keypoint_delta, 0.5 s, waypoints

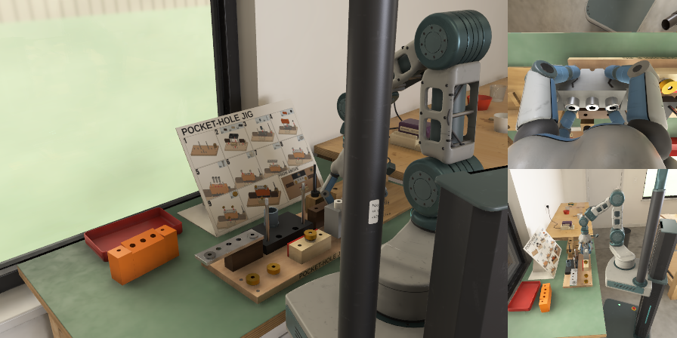R 222 546 1066, -1 100 -1, -100 -1 7, 62, tips 0 -41 156, 41 0 157, 0 40 157, -40 0 157. Base. Camera 609, -1 37 93, 100 4 0

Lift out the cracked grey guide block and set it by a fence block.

R499521499486499503515500501t500511497i481500494m500482494r519500494
